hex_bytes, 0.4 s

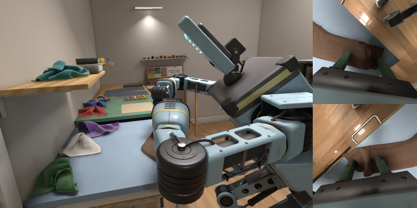R 5 385 893, -1 100 0, -27 0 -96, 59. L 44 386 622, -1 100 1, 63 2 -78, 77. Base. Camera 1162, -1 25 97, 100 5 0

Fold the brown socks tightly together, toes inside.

7FC8588057F580E7FF9708008008008008008004BA800800800
